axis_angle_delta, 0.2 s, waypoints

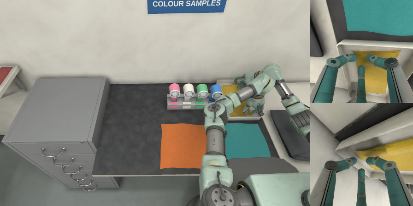R 765 -161 45, 50 27 -83, -47 88 0, 27, tips 0 -21 147, 18 11 147, -18 11 146. L 555 -150 45, 10 -15 -98, -47 87 -18, 26, tips 0 21 147, 18 -10 146, -18 -11 146. Base. Camera -50 390 892, 63 -1 -78, -4 -100 -2

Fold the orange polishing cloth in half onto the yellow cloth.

right position: 0.0 0.0 0.5; rotation: 0.74 0.08 0.66 0.1; gripper: 2.7; thumb: 0.0 0.0 0.0; index: 0.0 0.0 0.0; middle: 0.0 0.0 0.0
left position: 0.0 0.0 0.6; gripper: 2.6; thumb: 0.0 0.0 0.0; index: 0.0 0.0 0.0; middle: 0.0 0.0 0.0
base: 0.0 0.0 0.0
